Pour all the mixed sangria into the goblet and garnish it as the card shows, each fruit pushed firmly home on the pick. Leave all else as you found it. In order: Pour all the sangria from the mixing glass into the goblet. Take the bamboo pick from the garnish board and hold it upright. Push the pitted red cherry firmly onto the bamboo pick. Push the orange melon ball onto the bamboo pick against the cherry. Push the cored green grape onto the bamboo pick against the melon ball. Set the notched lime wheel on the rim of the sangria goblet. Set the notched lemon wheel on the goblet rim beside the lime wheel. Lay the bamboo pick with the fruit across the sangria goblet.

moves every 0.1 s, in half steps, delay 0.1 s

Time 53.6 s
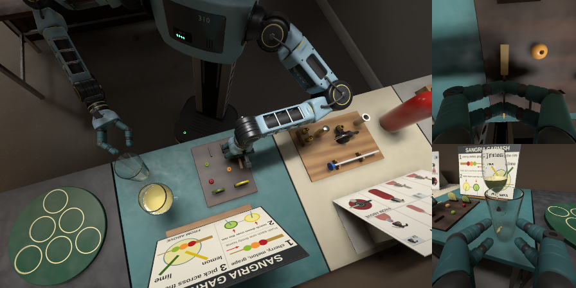C571 R423671304550531419415500447037t519474632i519527631m481526631r481474631e367622412 L526690306500600500403500477000t519505608i519495608m481494608r481506608e596638337

R510498510501500494500 L472428498500478500500
R520496525505500487500 L453440496500466500500
R540498543510500476500 L433458491500450500500e433522447
R559500559514500464500 L414470489500438500500e422510435
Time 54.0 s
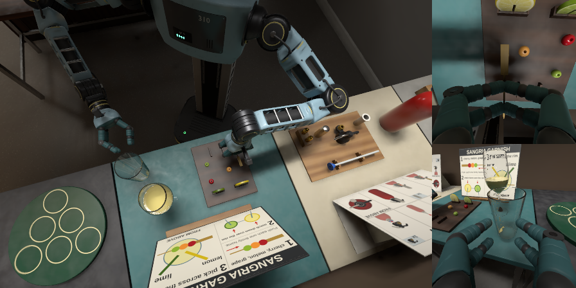C571 R426670307552530420415506447037t519474632i519527631m481526631r481474631e367623414 L519680305500600500408500462000t519505608i519495608m481494608r481506608e590640331

R580504566514502454500 L401476489500428500500e415490428
R596510567514504444500e514570534 L396480488499424498500m500507495e411480428
R609516560511508439500e522586521 L393480487499422498500e406470432
R617524548508514435500e531596503 L392480486498420501500e405460437
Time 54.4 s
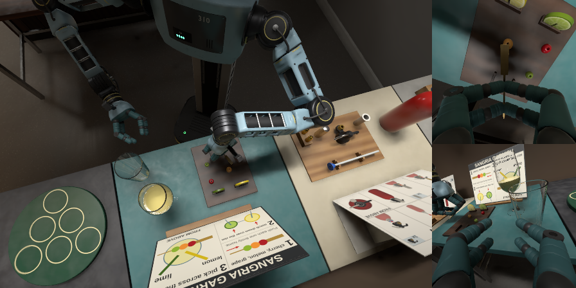C571 R439671316558520421420533450037t519474632i519527631m481526631r481474631e369632420 L503676303501600500430501429000t519505608i519495608m481495608r481506608e576638320

R619532534506520432500e544612486 L389478485498418501500e402456444
R620536521504526433500 L389478485498416501500e397464455
R616534511506528435500 L390478487498418501500e396468463
R611528508507528437500 L393480487498420501500e397468472
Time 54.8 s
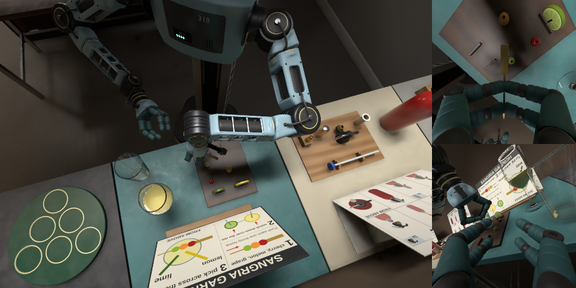C571 R458676320552502415432562460037t519474632i519527631m481526631r481474631e376650417 L486673301501600500468501405000t519505608i519495608m481495608r481506608e560632312

R601518505511528436500 L404482489498426501500
R592504502514526436500 L415482491498436501500
R579490501518524436500 L431486492500448503500
R565478498522522438500 L448490495500460503500
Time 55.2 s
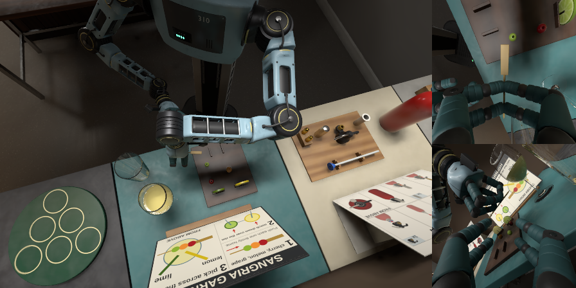C571 R472677320538492408453584473037t519474632i519527631m481526631r481474631e390666413 L471671299501600500504500400000t519505608i519495608m481495608r481506608e545629310

R554466496527522437500 L466494497500472503500
R544458493529520440500 L482496498
R540456487529518443500
R535458477526514450500 L498498501498498501500
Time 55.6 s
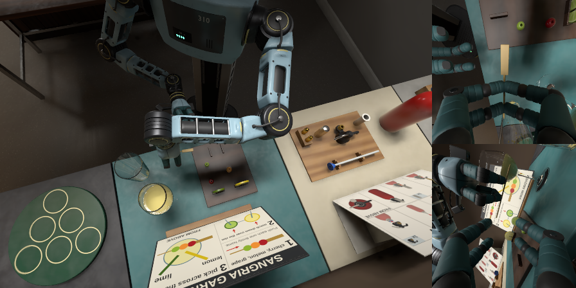C571 R480672318525495403482598491037t519474632i519527631m481526631r481474631e401674412 L467670298501600501516500401000t519505608i519495608m481495608r481506608e541629310

R531466464520510462500
R524478454513508476500
R516488457506504488500
R509494471
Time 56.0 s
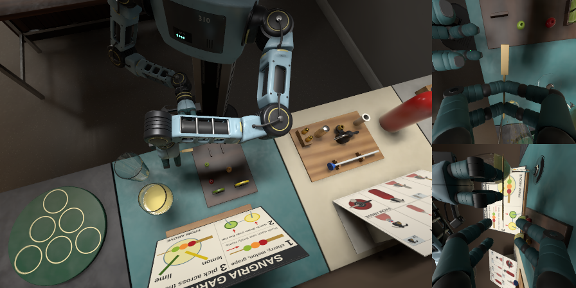C571 R484668312520500402499600500037t519474632i519527631m481526631r481474631e409677407 L467670298500600500516500401000t519506608i519495609m481495608r481506608e541629310

R504496488500500497500 Lt500495497
hold
hold
hold
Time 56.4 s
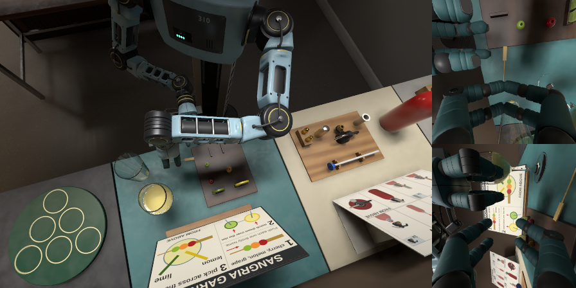C571 R484668310520500402500600500037t519474632i519527631m481526631r481474631e410677406 L467670298500600500516500401000t519506609i519495609m481495608r481506608e541629310

hold
R503500518 L498518501500502500500i500507495r500494496
R504500534 L498538501t500499498i500503497m500502498r500498498
R507500544 L497564502500504500500t500506500i500494499m500495500r500505500
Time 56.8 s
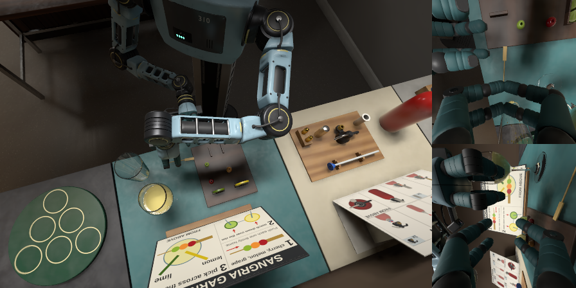C571 R484668312520500402500600500037t519474632i519527631m481526631r481474631e410677407 L467672298500600500516500401000t519506609i519495609m481494608r481506608e541630310

R506498547 L495578503500506500500t500510500i500490500m500490501r500510501
R504498534 L494578502500506500500i500490501
R504498519 L494566502498506501500t500505501r500506501
R501500509 L497542502i500497500
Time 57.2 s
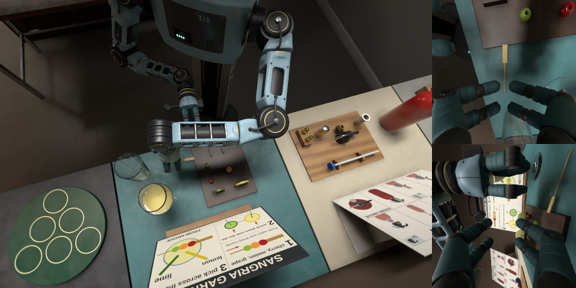C571 R485668318520500402500600500037t519474632i519527631m481526631r481474631e409678411 L466684298501600500513500401014t519515609i519485609m481486609r481515609e540634311

L500522503
hold
L501502502500500500500t500499500i500501500m500501500r500499500
hold
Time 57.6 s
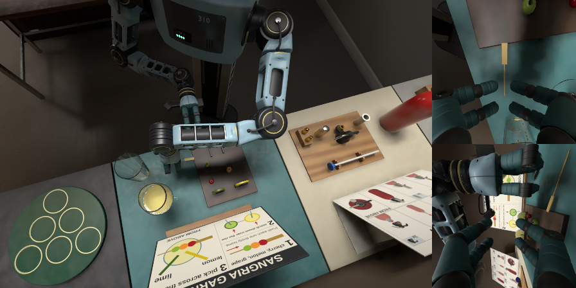C571 R485668318520500402500600500037t519474632i519527631m481526631r481474631e409678411 L466687298500600500512500401015t519516609i519485609m481485609r481515609e541635311

hold
hold
L496516501501500494500
L490534500500498490500
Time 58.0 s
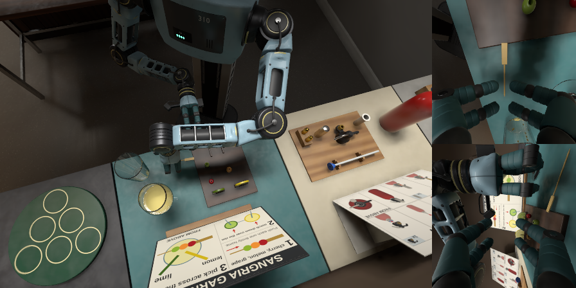C571 R485668318520500402500600500037t519474632i519527631m481526631r481474631e409678411 L465687298501600500512500401013t519515609i519485609m481486609r481514609e540635312

L484550499501498484500
L482554498501498484500
L487546499501498487500
L493534500
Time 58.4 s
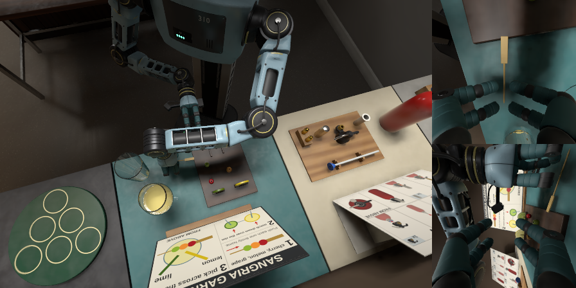C571 R485668318520500402500600500037t519474632i519527631m481526631r481474631e409678411 L463695297509600502513500401013t519515609i519485609m481486609r481514609e533637313

L498524501
L501520502
hold
hold
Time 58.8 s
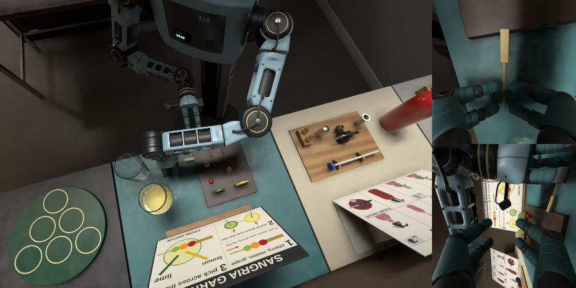C571 R485668318520500402500600500037t519474632i519527631m481526631r481474631e409678411 L463699297511599501514500401013t519515609i519485609m481486609r481514609e531638314

hold
Lt500495500i500505500m500505500r500495500
hold
Lt500495500i500505500r500495500
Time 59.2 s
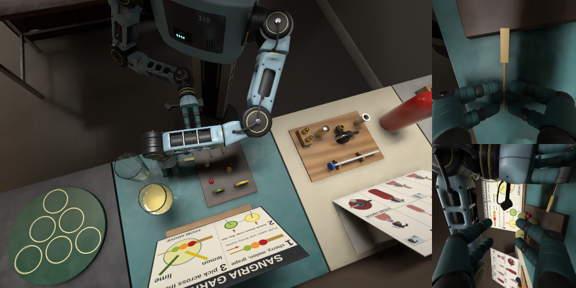C571 R485668318520500402500600500037t519474632i519527631m481526631r481474631e409678411 L463699297510599501513500401007t519511609i519488609m481489609r481511609e531639314

Lt500495499i500505500m500505500r500495500
Lt500495500i500505501m500504501r500495501
Lt500495500i500505500m500504500
Lt500499499i500501499m500501499r500499499
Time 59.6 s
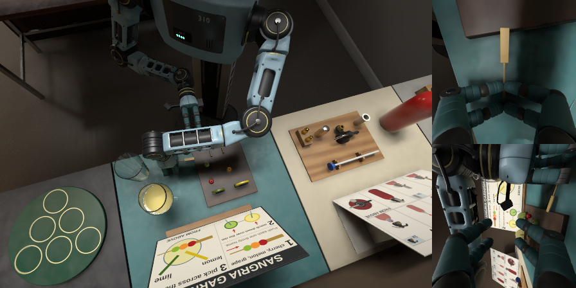C571 R485668318520500402500600500037t519474632i519527631m481526631r481474631e409678411 L463699297510599501514500401000t519506609i519494609m481493609r481506609e531638314

Lt500498498i500504497m500504497r500496497
hold
hold
hold
